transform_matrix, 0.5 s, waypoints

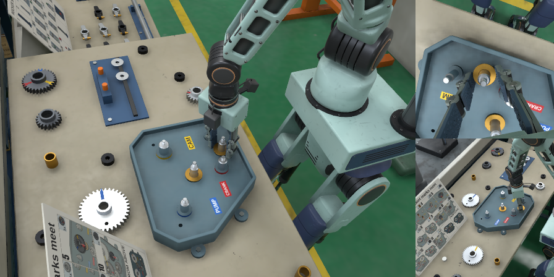R 301 -30 53, -10 -7 -99, -55 84 0, 40. Base. Camera 605 551 828, -27 -60 -75, -94 34 7
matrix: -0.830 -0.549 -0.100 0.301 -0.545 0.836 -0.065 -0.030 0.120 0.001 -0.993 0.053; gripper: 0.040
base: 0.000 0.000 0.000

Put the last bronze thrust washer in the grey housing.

matrix: -0.829 -0.550 -0.100 0.301 -0.546 0.835 -0.063 -0.030 0.118 0.003 -0.993 0.053; gripper: 0.051
